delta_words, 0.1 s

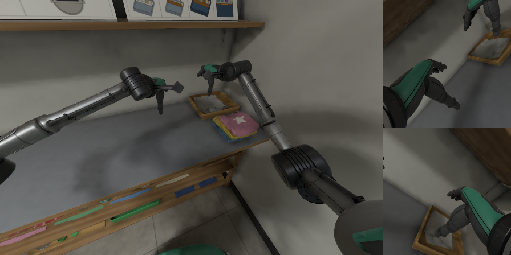R 67 264 602, -20 88 43, -37 -48 80, 96, tips 15 -12 123, 21 105 124, 4 107 125, -12 107 121, -28 105 102. L -115 283 475, 1 93 37, -3 37 -93, 96, tips 15 12 123, 21 -105 124, 4 -106 126, -12 -107 122, -28 -104 102. Base. Head -9 34. Camera 1282, 1 68 74, 100 -2 0

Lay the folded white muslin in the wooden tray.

done
